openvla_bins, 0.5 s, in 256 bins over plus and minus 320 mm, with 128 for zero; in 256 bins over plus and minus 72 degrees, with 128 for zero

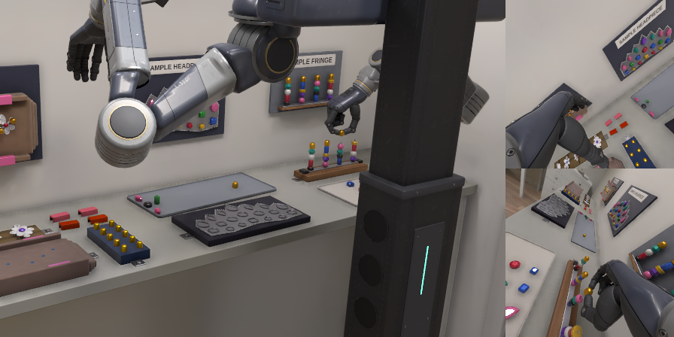R 242 -91 1953, -11 95 28, -93 0 -37, 4, tips 18 33 106, 18 59 108, 7 44 65, -10 42 57, -22 41 52. L -299 -174 1392, -5 95 31, 57 28 -77, 96, tips 15 12 123, 21 -106 124, 4 -106 125, -13 -107 122, -28 -104 102. Base. Camera 1434, 6 -95 -31

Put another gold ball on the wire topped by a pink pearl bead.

129 128 129 129 128 128 0 128 128 128 128 128 128 128 128 128 128 128 128 128 128 128 128 128 128 128 128 128 255 128 128 128 128 128 128 128 128 128 128 128 128 128 128 128 128 128 128
